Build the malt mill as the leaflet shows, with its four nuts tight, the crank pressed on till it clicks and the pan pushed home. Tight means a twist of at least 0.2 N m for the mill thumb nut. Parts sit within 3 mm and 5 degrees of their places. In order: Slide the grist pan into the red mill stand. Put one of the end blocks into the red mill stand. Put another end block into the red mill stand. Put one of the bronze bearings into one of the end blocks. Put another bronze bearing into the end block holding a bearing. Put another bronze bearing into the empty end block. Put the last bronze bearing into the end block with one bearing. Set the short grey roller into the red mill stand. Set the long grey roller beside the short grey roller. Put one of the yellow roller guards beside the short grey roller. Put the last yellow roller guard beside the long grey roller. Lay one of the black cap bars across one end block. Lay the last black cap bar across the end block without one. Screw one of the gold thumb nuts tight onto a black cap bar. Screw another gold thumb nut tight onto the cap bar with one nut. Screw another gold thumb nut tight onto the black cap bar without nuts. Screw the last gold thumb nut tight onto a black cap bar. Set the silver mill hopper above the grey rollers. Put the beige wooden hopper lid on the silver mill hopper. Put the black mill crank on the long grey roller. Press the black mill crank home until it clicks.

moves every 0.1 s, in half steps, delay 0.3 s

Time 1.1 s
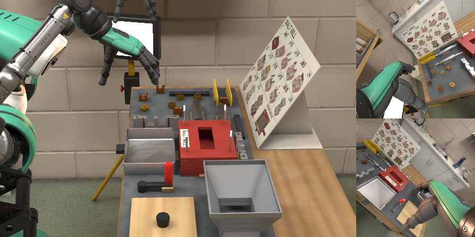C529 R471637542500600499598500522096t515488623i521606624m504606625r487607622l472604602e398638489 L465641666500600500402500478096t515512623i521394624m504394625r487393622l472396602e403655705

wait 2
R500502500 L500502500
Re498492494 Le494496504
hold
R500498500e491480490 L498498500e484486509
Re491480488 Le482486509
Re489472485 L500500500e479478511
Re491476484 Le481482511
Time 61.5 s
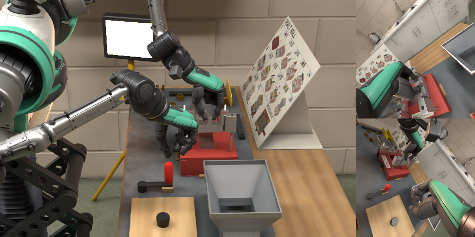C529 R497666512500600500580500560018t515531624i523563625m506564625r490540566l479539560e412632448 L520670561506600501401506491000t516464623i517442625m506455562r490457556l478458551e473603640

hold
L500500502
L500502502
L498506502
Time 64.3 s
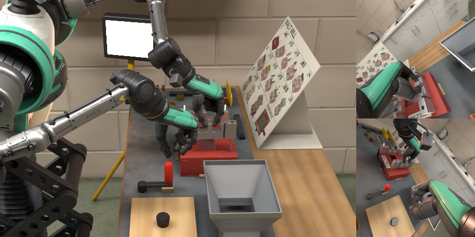C529 R497666513500600500580500560018t515531624i523563625m506564625r490540566l479539560e412632448 L520675561505600501401506491000t517464623i517442625m506455562r490457556l478458551e474605639

L498504500
L498504500
hold
hold
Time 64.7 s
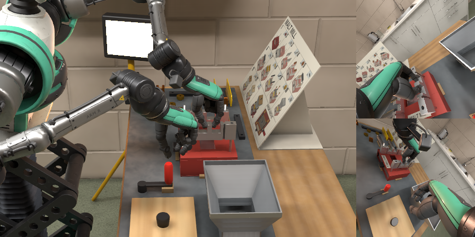C529 R497666513500600500580500560018t515531624i523563625m506564625r490540566l479539560e412632448 L520676561506600501401506491000t517464623i517442625m506455562r490457556l478458551e474605639

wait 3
L500502500
L500510500
L500520500
L498528500
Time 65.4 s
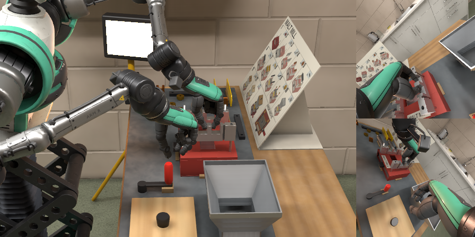C529 R497666512500600500580500560018t515531624i523563625m506564625r490540566l479539560e412632448 L520677561506600501401506491000t517464623i517442625m506455562r490457556l478458551e474606639

L498530500e503508492
L498528500
L500522500
L498518502
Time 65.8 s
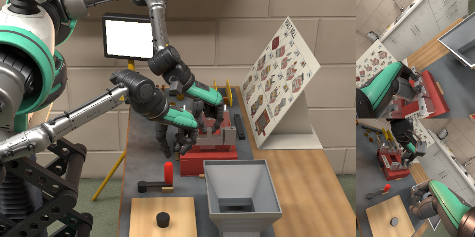C529 R497666512500600500580500560018t515531624i523563625m506564625r490540566l479539560e412632448 L520681561505600501401506491000t517464623i517442625m506455562r490457556l478458551e474608638

L500508500
L500504500
hold
Lt502490497i501512496
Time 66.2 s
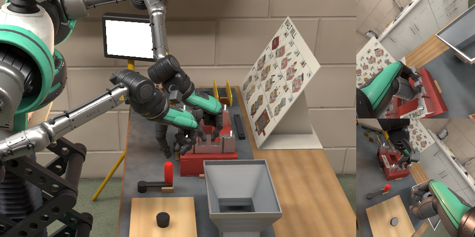C529 R497666512500600500580500560018t515531624i523563625m506564625r490540566l479539560e411631448 L520686561505600501401506491000t516464623i517442625m506455562r490457556l478458551e475610637

L500502500t501497499i500504499
Lt500501500i500499500
Lt500501500
Lt500502500i500498500
Lt500502500i500498500
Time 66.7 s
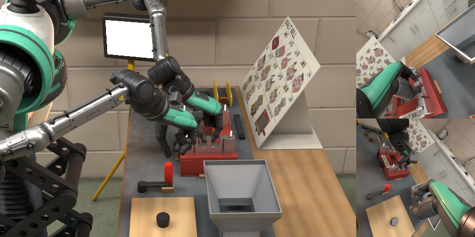C529 R497666512500600500580500560018t515531624i523563625m506564625r490540566l479539560e411631448 L520687561506600501401506491001t516465623i516442625m506455562r490457556l478458551e475610637

Lt500502500i500498500
Lt500502500i500498500m500500502r500501502l500501501
Lt500503500i499498500m500501505r500502504l501502503
Li499498501m500501506r500501503l501502505
Lt499503501i499498500m500500502
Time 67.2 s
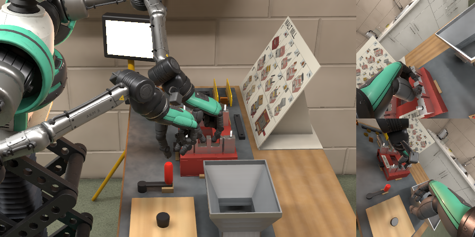C529 R497666512500600500580500560018t515531624i523563625m506564625r490540566l479539560e411631448 L520687561506600501401506491005t516467623i517439625m506455562r490457556l478458551e475610637

Lt499503501m500500502r500500502l500500503
Lm500500502
L498498500t499503501r500500502
L498492500m500500502r500500502
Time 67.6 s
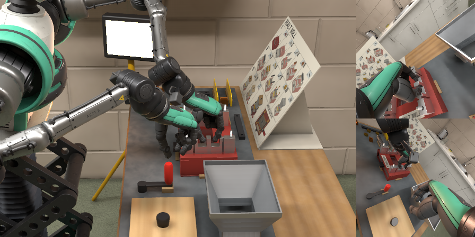C529 R497666512500600500580500560018t515531624i523563625m506564625r490540566l479539560e411631448 L520687561506600501401506491007t516469624i516437625m506456568r490458560l479461556e475610637

L498480502t499507501i499495501m500500502l500500501
L498458506t499514501i499491501m500500502r500500502
L495438514t500513500i500492500m500500502l500500502
L490428533500502500500t500507500m500500502r500500502e481456545
L484428557500506502500t501500500m500500502
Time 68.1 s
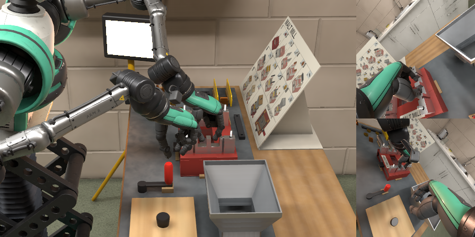C529 R497666512500600500580500560018t515531624i523563625m506564625r490540566l479539560e411631448 L520685561505600501401506491011t515471624i515435625m507456570r490459563l478460557e475610637

L474446580500510502500m500500502r500501501
L469470596500512502500t500498500r500501501
L467496604500512504500e446494611
L467514606500514504500
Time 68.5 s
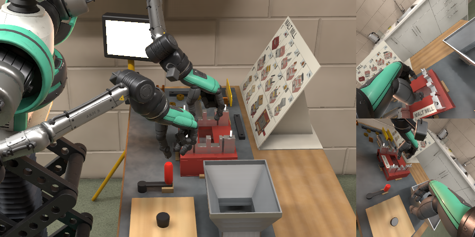C529 R497666512500600500580500560018t515531624i523563625m506564625r490540566l479539560e411631448 L518672568506600501400506493025t515482625i515427625m507456573r490459565l478460559e471602646

L467528604500512504500
L467538602500512504500
L467546600500512504500e424532585
L469550598500512502500
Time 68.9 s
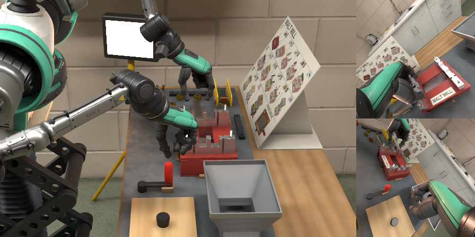C529 R497666513500600500580500560018t515531624i523563625m506564625r490540566l479539560e411631448 L512669588504600500400504502024t515481625i515427625m507456574r490460566l478460559e462601669

L469552596500512502500
L470556594500512502500
L470558592500512502500
L472560586500512502500e405560542
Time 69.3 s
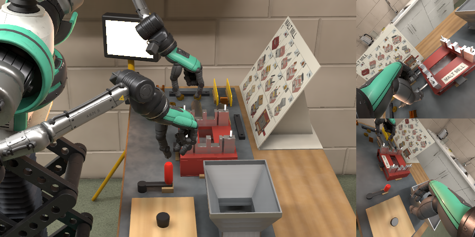C529 R497666513500600500580500560018t515531624i523563625m506564625r490540566l479539560e411631448 L506678609503600500401503510024t515481625i515427625m507456574r490460566l478460559e447608688

L475560576502512502500e418554528
L482556561502508502500
L490540535500504502500
L495526516
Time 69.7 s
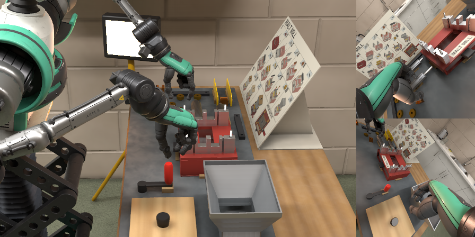C529 R497666513500600500580500560018t515531624i523563625m506564625r490540566l479539560e411631448 L501690628501600499402501519024t515481625i515427625m507456574r490460566l478460559e427619700

hold
hold
hold
hold
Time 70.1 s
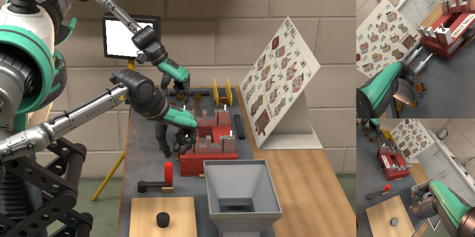C529 R497666513500600500580500560018t515531624i523563625m506564625r490540566l479539560e411631448 L498699637500600500403500523024t515481625i515427625m507456574r490460566l478460559e419624702

L500500500
L500502500
L502508502
L502516502
L502526502
L502530502
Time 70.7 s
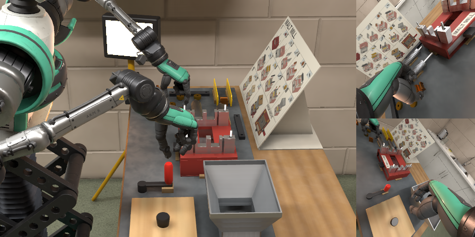C529 R497666513500600500580500560018t515531624i523563625m506564625r490540566l479539560e411631448 L498700637500600500403500523024t515481625i515427625m507456574r490460566l478460559e420624702

L502528502
L500522500
L500514500
L500506500
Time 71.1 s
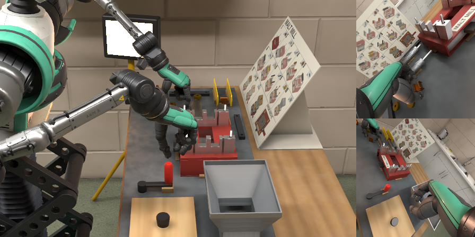C529 R497666513500600500580500560018t515531624i523563625m506564625r490540566l479539560e411631448 L499704638500600500403500523024t515481625i515427625m507456574r490460566l478460559e421625702

hold
hold
Lt500496499i499502500
Lt500494499i499504500
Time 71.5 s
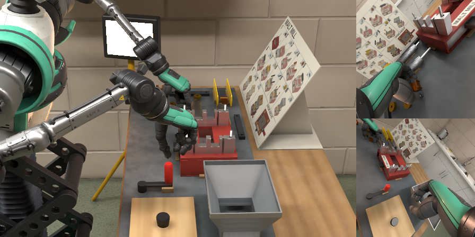C529 R497666513500600500580500560018t515531624i523563625m506564625r490540566l479539560e411631448 L499708638500600500403500523024t515481625i515427625m507456574r490460566l478460559e423626702

Lt500495500i500504500
Lt500496500i500505500
Lt500497500i500505500
Lt500496500i500505500
Li500505500
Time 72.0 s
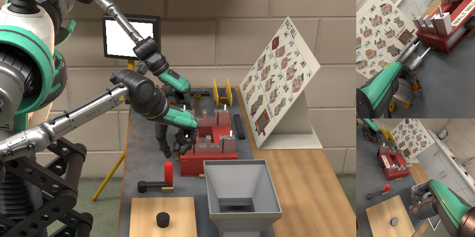C529 R497666513500600500580500560018t515531624i523563625m506564625r490540566l479539560e411631448 L499708638500600500403500523017t515475624i515430625m507456574r490460566l478460559e423626702

Lt500496500i500505500
Lt500496500i500499500
Lt500494499i501507498m500500499
Lt501487496i502515495m500500497r500500497l501500498
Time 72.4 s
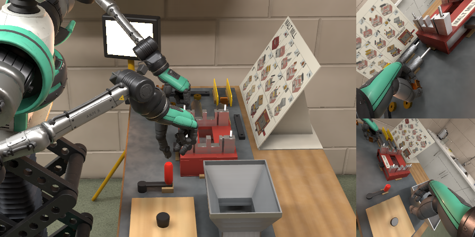C529 R497666512500600500580500560018t515531624i523563625m506564625r490540566l479539560e411631448 L499708638500600500403500523011t515472624i515435626m507456574r490460566l478460559e423626702

Lt502481494i504521493
Lm500500497r500500497l501500497
Lt502481493i503520493m500500497r500500497
Lm500500497l500500498
Lm500500497r500500497l500500498
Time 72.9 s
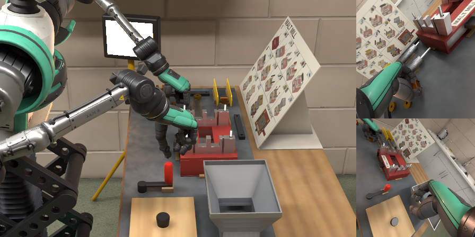C529 R497666513500600500580500560018t515531624i523563625m506564625r490540566l479539560e411631448 L499708638500600500403500523008t515470624i515437625m507456572r490460563l479460558e423626702

hold
Lm500500497r500499497l500499498
L500492500
L500482500m500500497r499499498l500499498
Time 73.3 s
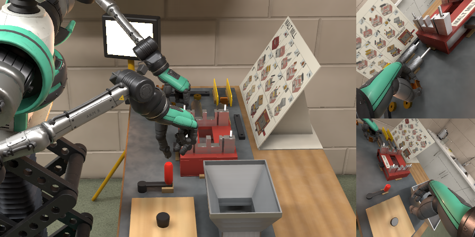C529 R497666512500600500580500560018t515531624i523563625m506564625r490540566l479539560e411631448 L499708638500600500403500523008t515470624i515437625m507456568r490460560l479460555e423626702

L502472496500508500500
L505466492500516500500
L509464487500524500500t502481494m500499498r500499499l500499499
L511468479500530500500
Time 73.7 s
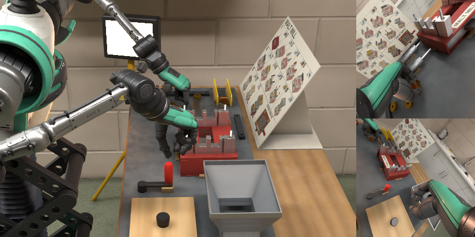C529 R497666513500600500580500560018t515531624i523563625m506564625r490540566l479539560e411631448 L499706637500600500403500523008t515470624i515437625m507456565r490459557l478459552e422626702

L516466471500536500500
L518464467500538500500
L523458463500538500500
L525456460500538500500
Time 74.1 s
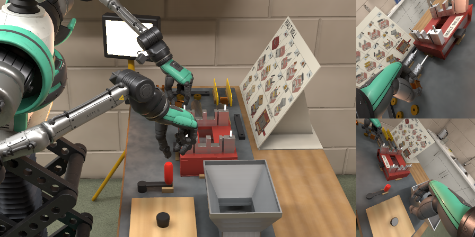C529 R497666513500600500580500560018t515531624i523563625m506564625r490540566l479539560e411631448 L501699634500600500409500541009t515470624i515437625m507455562r490458556l478458551e422624702

L525454456500538500500
L525456454498538500500
L527456452498538500500
L527458452498538500500
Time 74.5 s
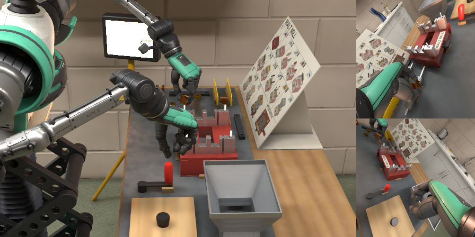C529 R497666513500600500580500560018t515531624i523563625m506564625r490540566l479539560e411631448 L505691626500600501423499564009t515470624i515437625m507455562r490458556l478458551e428621700

L527460452500538500500
L527462454500536500500
L527466456500536500500
L525472456498538500500
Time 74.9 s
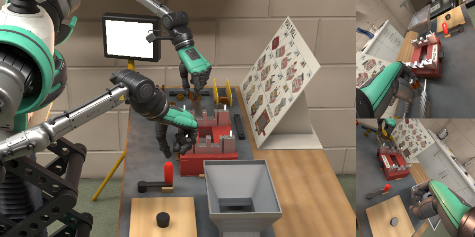C529 R497666513500600500580500560018t515531624i523563625m506564625r490540566l479539560e411631448 L510682616500600500443500582009t515470624i515437625m507455562r490458556l478458551e438617695

L523480457498538498500
L523486461498536498500
L520496465500536500500
L518506469500534500500
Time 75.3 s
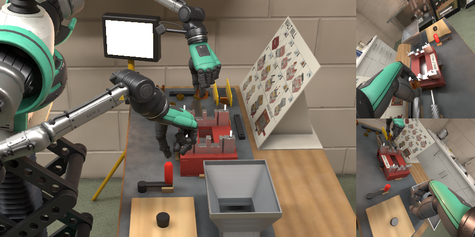C529 R497666513500600500580500560018t515531624i523563625m506564625r490540566l479539560e411631448 L515676606500600500467500594009t515470624i515437625m507455562r490458556l478458551e449616688

L512518475500524500500e532512468
L509522483500514500500e519510479
L505520492500506500500e511508489
L500512498e502504496
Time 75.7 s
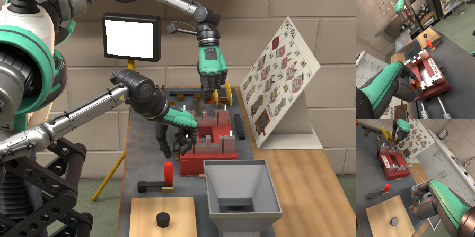C529 R497666512500600500580500560018t515531624i523563625m506564625r490540566l479539560e411631448 L519676599500600500491500600009t515470624i515437625m507455562r490458556l478458551e458618680

hold
L500500500500500498500
L500500500
hold
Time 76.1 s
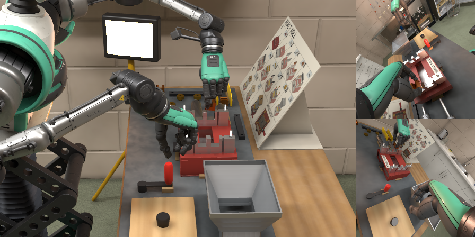C529 R497666513500600500580500560018t515531624i523563625m506564625r490540566l479539560e411631448 L520679598500600500495500600009t515470624i515437625m507455562r490458556l478458551e460620677

hold
hold
hold
hold
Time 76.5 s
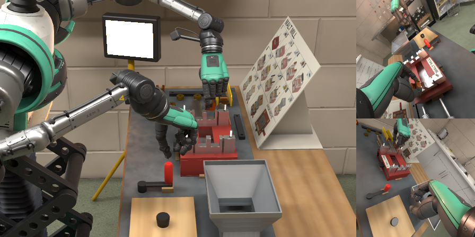C529 R497666513500600500580500560018t515531624i523563625m506564625r490540566l479539560e411631448 L520679598500600500495500600009t515470624i515437625m507455562r490458556l478458551e460620677

L498500500499500490500
L498502500497500482500
L498502502499500484500
L500502502
L500504500
L500506500
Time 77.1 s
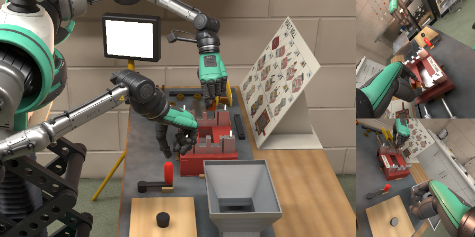C529 R497666512500600500580500560018t515531624i523563625m506564625r490540566l479539560e411631448 L520680597508600499495502600009t515470624i515437625m507455562r490458556l478458551e459620679

L500506500
L500504502
L498504502
L498502500
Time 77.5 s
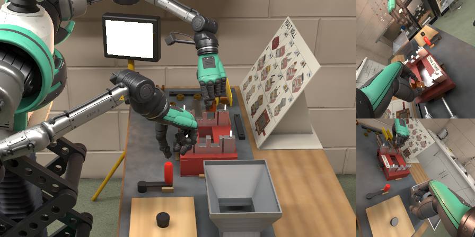C529 R497666512500600500580500560018t515531624i523563625m506564625r490540566l479539560e411631448 L520681598510600499495501600009t515470624i515437625m507455562r490458556l478458551e458621679

L498502498
L500502496
L502502498
L502502502
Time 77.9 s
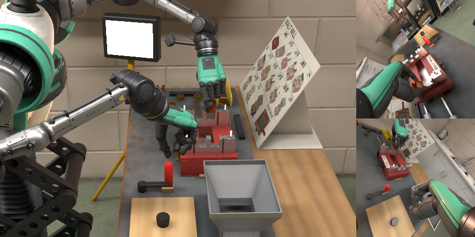C529 R497666513500600500580500560018t515531624i523563625m506564625r490540566l479539560e411631448 L520682598510600499495502600009t515470624i515437625m507455562r490458556l478458551e458621679

hold
L498502504
L498504500
L498506500
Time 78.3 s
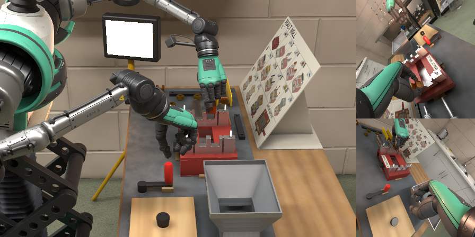C529 R497666512500600500580500560018t515531624i523563625m506564625r490540566l479539560e411631448 L521682598510600499495501600009t515470624i515437625m507455562r490458556l478458551e458621679

hold
L500500500
hold
hold
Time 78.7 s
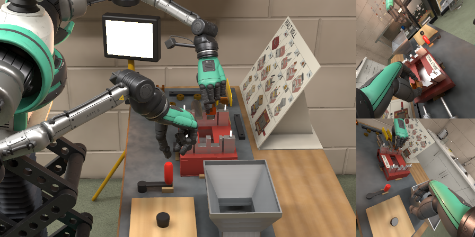C529 R497666512500600500580500560018t515531624i523563625m506564625r490540566l479539560e411631448 L520683598510600499495501600009t515470624i515437625m507455562r490458556l478458551e458622679

hold
L500502500
L500508500
L498512500
L498514500
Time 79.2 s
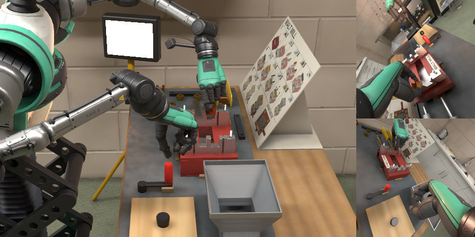C529 R497666513500600500580500560018t515531624i523563625m506564625r490540566l479539560e411631448 L520683598510600499495501600009t515470624i515437625m507455562r490458556l478458551e458622679

L500514500
L500512500
L500506500
L498502500
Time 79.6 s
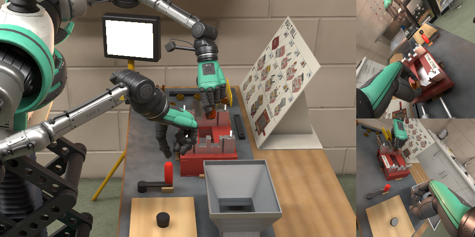C529 R497666513500600500580500560018t515531624i523563625m506564625r490540566l479539560e411631448 L520686598510600499495501600009t515470624i515437625m507455562r490458556l478458551e458623679

Le502494498
L500502500t502485496i502515496r500499500
Lt501495499i501505499
Lt500501500i500499500r500501500
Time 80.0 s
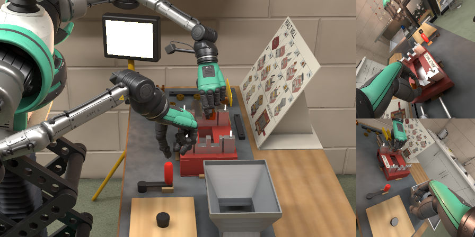C529 R497666513500600500580500560018t515531624i523563625m506564625r490540566l479539560e411631448 L520687598510600499495502600009t515470624i515437625m507455562r490458556l478458551e459624679

Lt500501500i500499500r500501500
Lt500502500i500498500
Lt500502500i500498500
Lt500505500i500494500m500500502r500500501l500501501
Lt500506500i500494500m500501506r500502503l500500503
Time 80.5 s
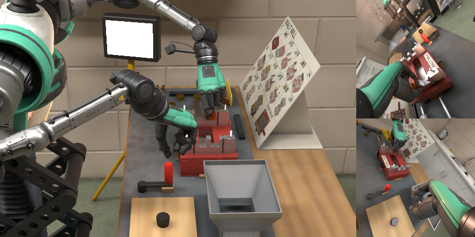C529 R497666513500600500580500560018t515531624i523563625m506564625r490540566l479539560e411631448 L520688598510600499495502600012t515472624i515435626m507455562r490458556l478458551e459623679

Lm500502507r500501506l501502505
Lm499501507l500501503
Lm499500506r500500503l501502504
Lr500500502
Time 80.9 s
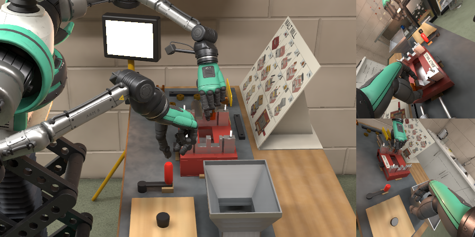C529 R497666512500600500580500560018t515531624i523563625m506564625r490540566l479539560e411631448 L520688598510600499495501600020t515477624i515429626m507456566r490460558l478459553e459623679

Lr500500502l501501503
Lm500500501r500500502
Lr500500502
L500498502r500500502
L498492502
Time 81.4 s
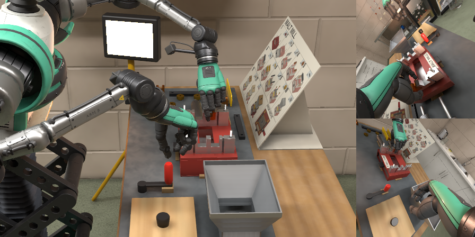C529 R497666513500600500580500560018t515531624i523563625m506564625r490540566l479539560e411631448 L520688598510600499495501600021t515479624i515428626m506457573r490460564l479461559e459623679

L498482500t500501500i500499500
L498462502
L493444510i500499500
L482430525
L469430540500500502500e462470533
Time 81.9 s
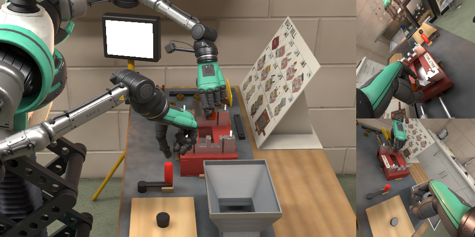C529 R497666513500600500580500560018t515531624i523563625m506564625r490540566l479539560e411631448 L520686598510600499495502600022t515479624i515427626m506457574r490460566l479461559e458623679

L456444559500500504500
L445462572
L440486580500502504500
L438502582502502506500
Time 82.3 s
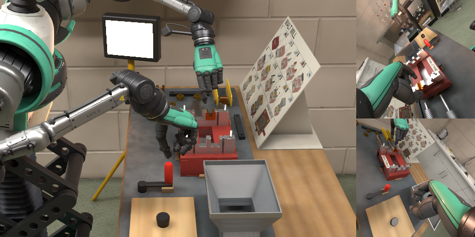C529 R497666512500600500580500560018t515531624i523563625m506564625r490540566l479539560e411631448 L517674602510600499495502600023t515480624i515426626m506457574r490460566l479461559e454618684

L438518582
L438526582500500504500
L438536582500500504500
L438540580500500506500
